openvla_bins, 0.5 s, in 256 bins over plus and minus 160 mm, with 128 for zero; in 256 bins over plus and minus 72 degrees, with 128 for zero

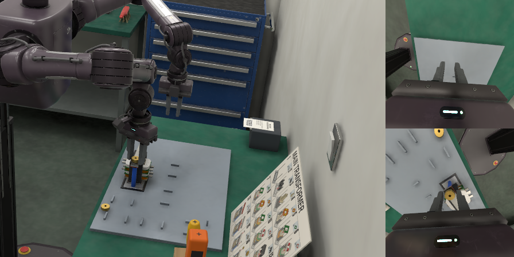R -173 89 1660, -12 88 46, -82 -35 45, 32. L -69 -58 1904, -12 88 46, 99 15 -4, 24. Base. Camera 975, 12 -88 -46

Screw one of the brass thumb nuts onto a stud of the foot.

128 128 128 139 41 82 75 128 128 128 128 128 128 56 128 128 128
